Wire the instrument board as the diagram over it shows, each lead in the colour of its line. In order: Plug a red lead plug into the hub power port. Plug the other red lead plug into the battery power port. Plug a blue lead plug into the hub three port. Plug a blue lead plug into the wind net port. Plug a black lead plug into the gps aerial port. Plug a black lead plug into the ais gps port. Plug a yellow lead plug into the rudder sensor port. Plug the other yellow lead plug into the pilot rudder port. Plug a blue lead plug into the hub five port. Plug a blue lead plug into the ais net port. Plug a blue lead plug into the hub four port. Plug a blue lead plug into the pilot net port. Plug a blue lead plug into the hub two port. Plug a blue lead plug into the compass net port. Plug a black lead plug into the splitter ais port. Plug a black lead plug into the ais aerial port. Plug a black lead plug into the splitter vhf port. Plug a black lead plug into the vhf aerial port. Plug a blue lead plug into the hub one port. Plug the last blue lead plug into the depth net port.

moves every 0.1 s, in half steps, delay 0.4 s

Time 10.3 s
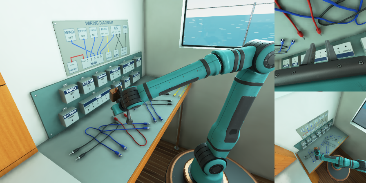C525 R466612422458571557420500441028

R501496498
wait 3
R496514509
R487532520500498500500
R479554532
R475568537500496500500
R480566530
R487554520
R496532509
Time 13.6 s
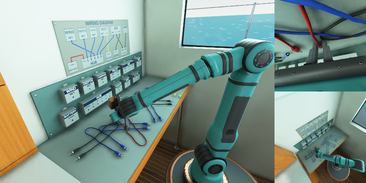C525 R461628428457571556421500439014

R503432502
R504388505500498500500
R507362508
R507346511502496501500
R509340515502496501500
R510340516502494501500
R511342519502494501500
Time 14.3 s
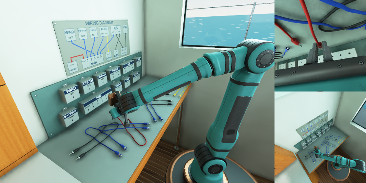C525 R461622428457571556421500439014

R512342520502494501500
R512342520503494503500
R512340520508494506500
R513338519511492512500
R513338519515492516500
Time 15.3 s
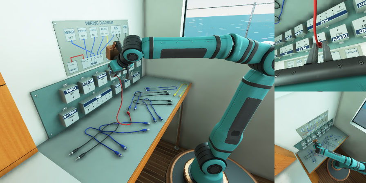C525 R465561435450567555426500433014

R513336521520492520500
R511336520518492521500
R511336520518492522500
R512344516518492519500
R506382500514492515500
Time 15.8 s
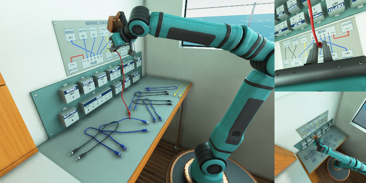C525 R467525439439552560430500429014

R497438484508492509500
R486518467500492500500
R481586456495492494500
R478632453490490488500
R479650453487490485500
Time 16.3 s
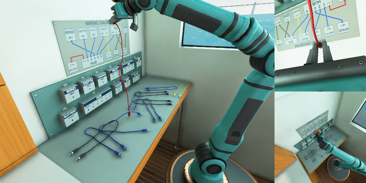C525 R469494443430536562434500425014

R476654458486490483500
R473656463486492483500
R471656469487492482500
R472656473487492482500
R471654477487492482500
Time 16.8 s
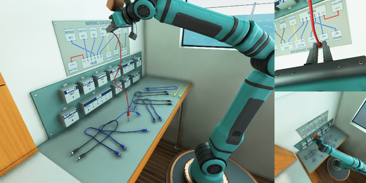C525 R465508435428540556438500421014

R471656479486494480500
R467656481487494482500
R469656483488494482500
R469652482491494487500
R469652482494494492500
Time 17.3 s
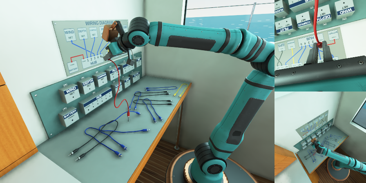C525 R459540429430553548443500418014

R467650483498494497500
R467650486500494500500
R461648491
R452646499
R439636511
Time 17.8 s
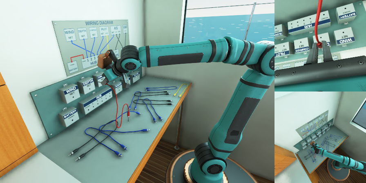C525 R452571426435563542446500416014

R427626523
R430598531
R440568532
R462534523
hold
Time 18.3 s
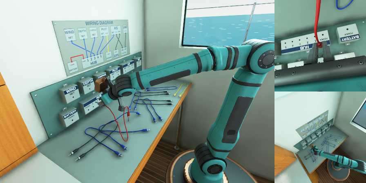C525 R443601425434563540448500414014

hold
hold
hold
hold
R503498501
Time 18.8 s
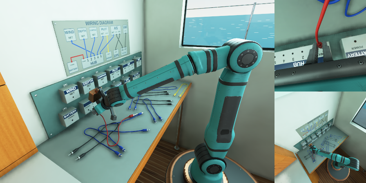C525 R432616430434564540448500414014

R501498502
R495498503
R491496505
R488496507
R489498509
R489498509
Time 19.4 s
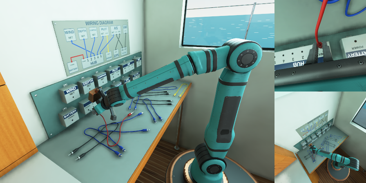C525 R432616430434564540448500414014

R489498509
R488496507
R488498507
R488496507
R489496509
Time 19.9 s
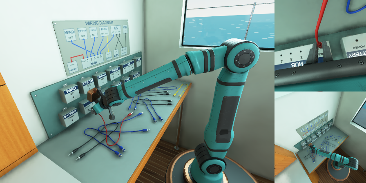C525 R429616431434564540448500414014

R489496509
R487498510
R487498510
R486498508
R485498509
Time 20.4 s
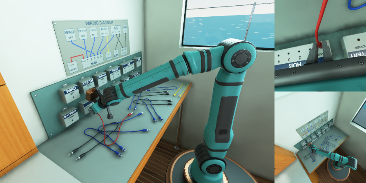C525 R427616432434564540448500414014

R481498511
R479500512
R482500513
R482502513
R482502513
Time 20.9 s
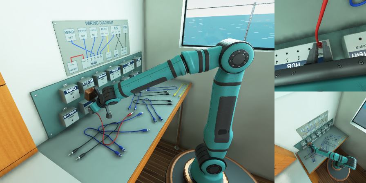C525 R425615434435564540448500414014

R479504515
R501498502500500500500
hold
hold
hold
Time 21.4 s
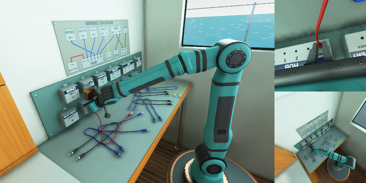C525 R423616435434564540448500414014

R501498502
hold
hold
hold
hold
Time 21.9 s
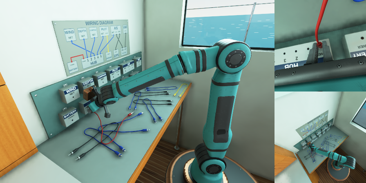C525 R423616435435565539448500414014

hold
R501498502501500502512
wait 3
R508492498
R522476489
R540456478501502502500
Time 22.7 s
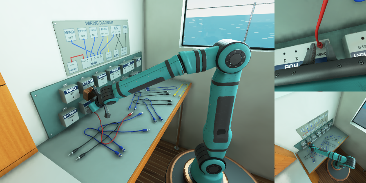C525 R423616435434564540448500414026

R563434465501506502500
R581424456501510502500
R594422451497520499500
R603426449496530498500
R610432448495538496500
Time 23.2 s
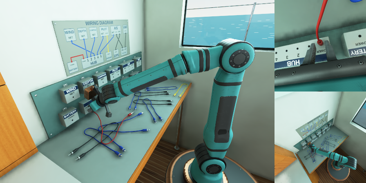C525 R426612433434564540448500415026

R613438447496544495500
R616442446496548495500
R617444447496552496500
R619444447496554496500
R621444447495554496500
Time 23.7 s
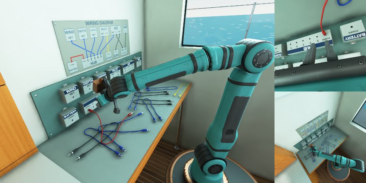C525 R445598423442565550434499424026

R621444446495552497500
R622446445495550497500
R620446444496548495500
R616446447495544496500
R603452454497536497500
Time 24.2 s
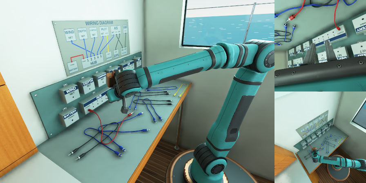C525 R466588414461567563414499448026

R583462463497526497500
R552476477499516498500
R527488489
R511496496
hold
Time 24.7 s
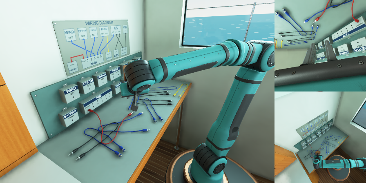C525 R491576402485570570402499479026

hold
R500500502500502500500
R491514519500510500500
R478530539498522500500
R465552561498538500500
R457566576500552500500
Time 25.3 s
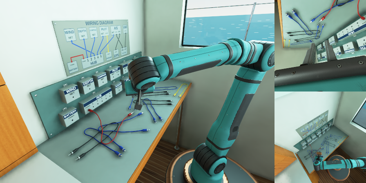C525 R496575400489570570401500484026

R455576579500562500500
R457580578500566500500
R459582576500568500500
R461586573502568500500
R462592570502566499500
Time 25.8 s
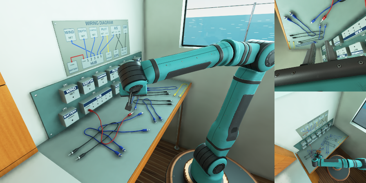C525 R491581408501571570400500501026

R463596564502560499500
R471586553500544500500
R479568542500528500500
R491540524
hold
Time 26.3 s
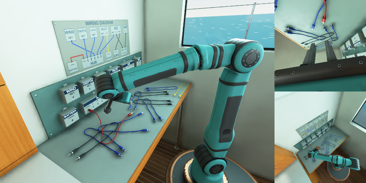C525 R482599423533571563411500546026

hold
R501500502
hold
hold
hold
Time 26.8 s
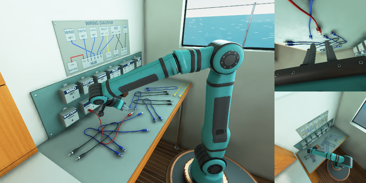C525 R478612431545571554423500564026

R512514511501498502500
R521534522
R531558534501496502500
R533572538500494500500
R528572531
R518560519
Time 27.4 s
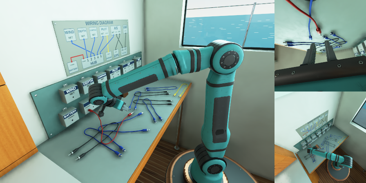C525 R477612432545571555423500563026

R509536508
R504518502
hold
R503500500498500501474
hold
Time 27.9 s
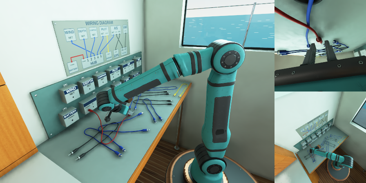C525 R483625438543570556421500561026

hold
R503498500
hold
hold
R495472496501498502500
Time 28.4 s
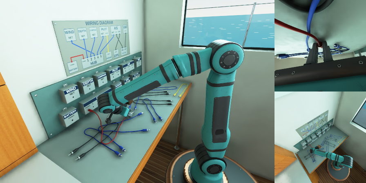C525 R483628438543571556421500561014

R483444491501494502500
R467412480501476502500
R453400471502456499500
R441408459502440499500
R433426452502432499500
R426450448502430499500
R426466447503430501500
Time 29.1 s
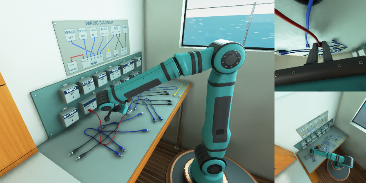C525 R480622437541571558419500558014

R426480446502430501500
R429490446502428502500
R431496444500428502500
R431500445500428502500
R430500444500428502500
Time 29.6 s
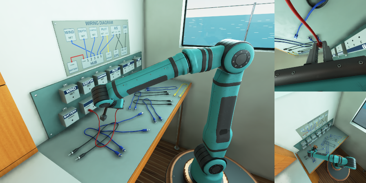C525 R467608428513570570402500518014

R428502444502428502500
R426504443501428503500
R422506444501428503500
R414508445501428503500
R403514450501430503500
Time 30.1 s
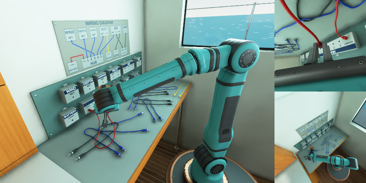C525 R452607417478569569405500470014

R391524465500438503500
R386536483499450501500
R399538502498468501500
R424534517
R457522518
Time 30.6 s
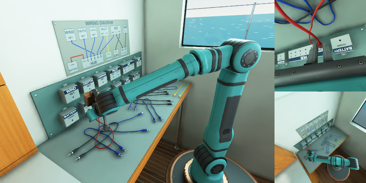C525 R436608405448568551431501428014

hold
hold
hold
hold
hold
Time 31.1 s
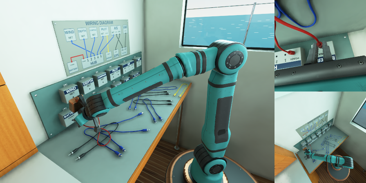C525 R417615404437568538449500414014

hold
R498498504500500504500
R493498504502500508500
R490498506
R488496507503500505500
R489496509
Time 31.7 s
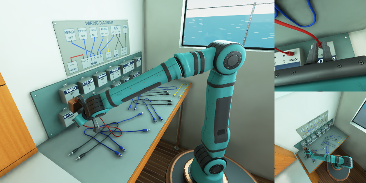C525 R416615405437568538449500414014

R490496511
R490496511
R489496509
R489496509
R489498509
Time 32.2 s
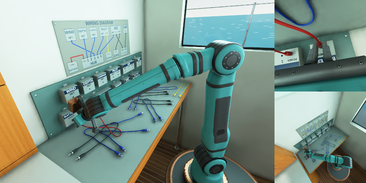C525 R414616406435565539449500414014

R489498509
R486498511
R486498511
R486498511
R484498512
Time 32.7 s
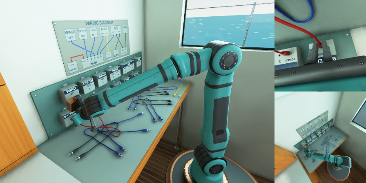C525 R412615408435565539449500414014

R482500513
R479500515
R480502514
R480502514
R480504514
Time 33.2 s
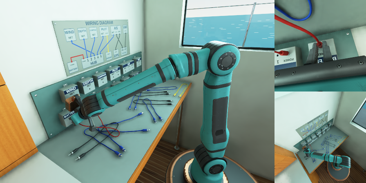C525 R410615409435566539448500414014

R479504515
R501498502500500500500
hold
hold
hold
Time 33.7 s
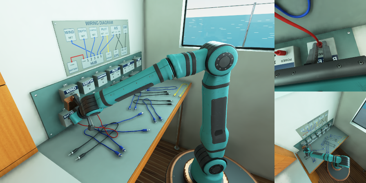C525 R408615410435566539449500414014

hold
hold
hold
hold
hold
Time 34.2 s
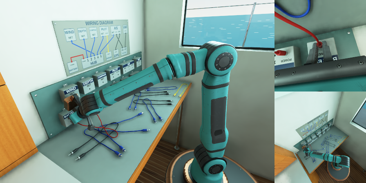C525 R408616410435566539449500414014

R503496501
hold
R503496501500500500500
hold
R503496501500500500512
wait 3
R510490497501500502500
R525472487502500503500
R548450483
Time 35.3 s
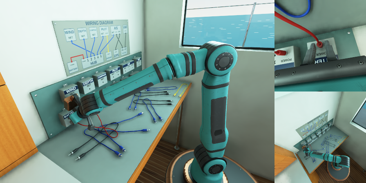C525 R408615410436566539449500414026

R576428487501498502500
R595422504500494500500
R607426527500490500500
R609438552499488498500
R607450571499486498500
R604458582499484498500
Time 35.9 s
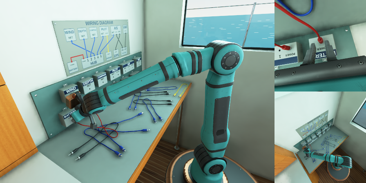C525 R414610408435565539449500414026

R602464589499484498500
R601468593499482498500
R600468593499482498500
R599470594499480498500
R600468594499480498500
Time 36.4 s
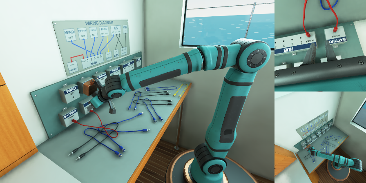C525 R435598417432565533456500410026

R600468593499478498500
R598468592499478496500
R599470591501478496500
R597470592501478498500
R598470592501478498500
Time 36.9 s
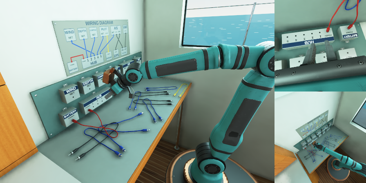C525 R452592434429566525467500406026

R598468592500480498500
R599468593499480496500
R600470593499480496500
R599470593502480496500
R598472594502482496500
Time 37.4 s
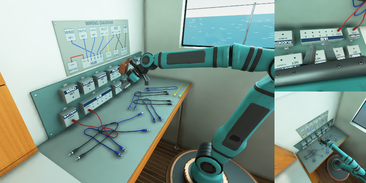C525 R474586455427568512483500401026

R600472595502482496500
R599470595500484496500
R597472591500486496500
R583476579500490498500
R566482560500492498500
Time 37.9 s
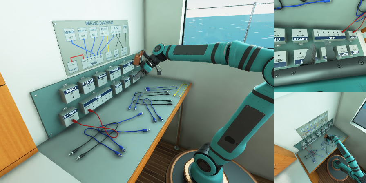C525 R494580474428569502497500400026

R540490536
hold
hold
hold
hold
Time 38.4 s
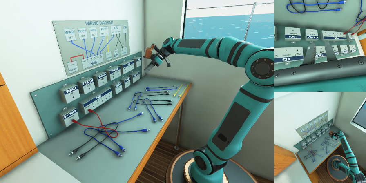C525 R511575491428570496506500400026

hold
hold
R498500498
hold
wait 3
R509512521
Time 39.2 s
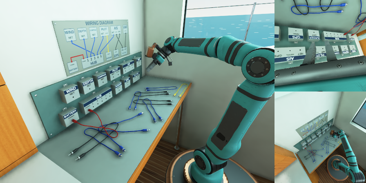C525 R514574493429570495507500400026

R515528547
R522548580500498498500
R527562600
R530572608
R531578609
R530584605502500500500
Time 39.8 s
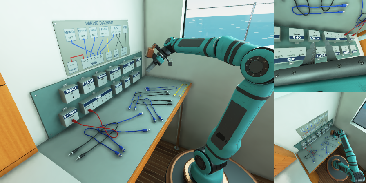C525 R514575494429570495507500400026

R528590601
R526598595
R525600586
R520588570500500500500
R516568551
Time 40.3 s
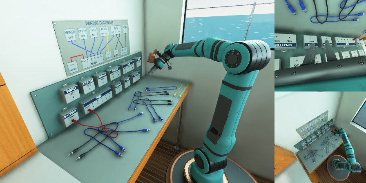C525 R519591517429571494508500400026

R510540529
R505518512
hold
hold
hold
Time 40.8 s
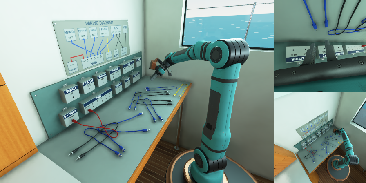C525 R524609534429570494509500400026

R486516497
R472534496
R456560492502502500500
R452572494
R462570493
